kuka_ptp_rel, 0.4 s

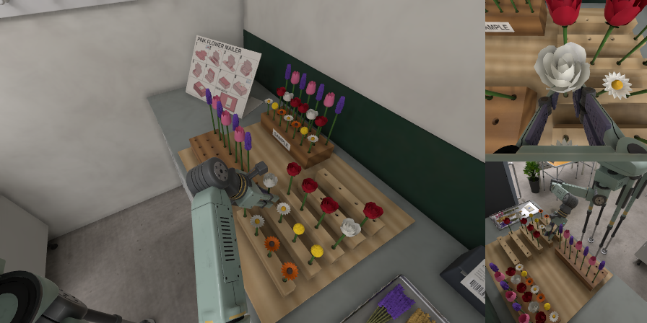R joints 52 95 -69 121 -112 90 66, 769 56 107, 64 0 -77, 1 -100 0, 24. Torso joints 590. Base. Camera 549 -226 645, 31 60 -74, 88 -47 -2

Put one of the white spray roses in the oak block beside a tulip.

PTP_REL {A1 -0.10, A2 -0.07, A3 -0.22, A4 -0.20, A5 -0.16, A6 -0.13, A7 -0.10}
GRIP(6.0)
